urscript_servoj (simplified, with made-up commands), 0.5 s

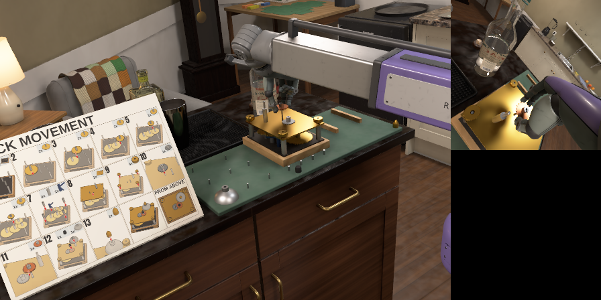R joints -33 96 225 -37 -95 83, 711 292 131, -3 -2 -100, 57 -82 0, 30, tips 15 25 122, 23 70 123, 6 70 123, -8 29 64, -17 31 56. Torso joints 710. Base. Camera -412 626 599, 88 -13 -45, -21 -97 -12
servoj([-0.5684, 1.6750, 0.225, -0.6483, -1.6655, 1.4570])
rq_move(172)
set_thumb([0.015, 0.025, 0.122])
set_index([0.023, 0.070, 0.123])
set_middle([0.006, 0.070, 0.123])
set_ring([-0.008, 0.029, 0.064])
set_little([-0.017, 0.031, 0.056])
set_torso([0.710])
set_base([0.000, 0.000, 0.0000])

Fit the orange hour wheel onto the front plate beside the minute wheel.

servoj([-0.5710, 1.6673, 0.223, -0.6530, -1.6559, 1.4667])
rq_move(214)
set_thumb([0.016, 0.033, 0.120])
set_index([0.024, 0.067, 0.123])
set_middle([0.006, 0.064, 0.122])
set_ring([-0.009, 0.029, 0.062])
set_little([-0.017, 0.031, 0.058])
